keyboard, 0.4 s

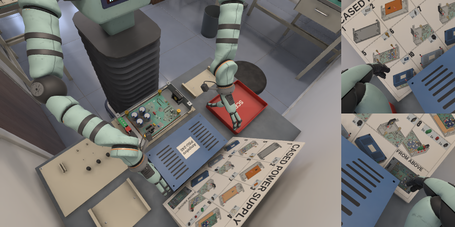R 3 680 107, 14 98 11, 62 0 -78, 81, tips 13 -31 89, 18 110 90, 3 110 91. L 252 614 324, -13 98 -12, -67 0 74, 81, tips 13 31 89, 18 -110 90, 3 -111 91. Base. Camera 731, 7 88 48, 100 -8 0

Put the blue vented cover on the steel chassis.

R> w1 L> d1 f53
